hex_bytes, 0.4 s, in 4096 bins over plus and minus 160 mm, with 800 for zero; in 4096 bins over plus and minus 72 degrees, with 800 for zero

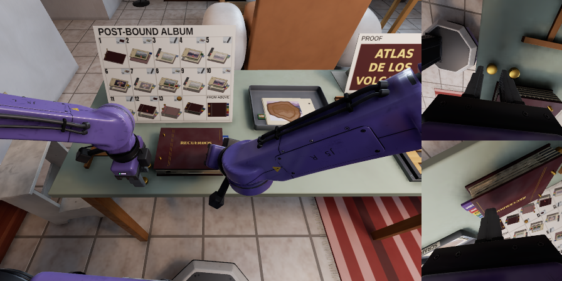R 17 464 297, -22 77 60, -95 -32 5, 0. L -191 506 257, 0 100 0, 0 0 100, 33. Base. Head 4 53. Camera 545, 0 80 60, 100 0 0

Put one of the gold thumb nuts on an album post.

800800800800800800FF880E801889800800800A59800800800800800
